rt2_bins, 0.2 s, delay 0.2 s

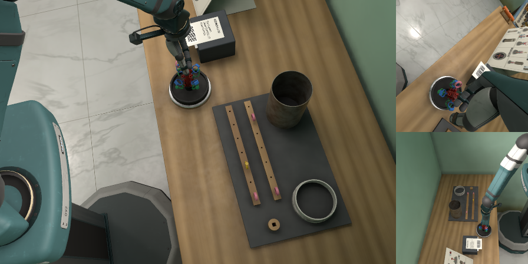R 430 300 165, 8 -52 -85, 9 85 -51, 12, tips 14 28 124, 21 54 125, 4 55 126. Base. Camera 418 -187 945, 1 36 -93, 97 -22 -8

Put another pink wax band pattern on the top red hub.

0 134 105 125 137 122 102 223 128 128 128 128 128 128 128 128 128 128 128 128
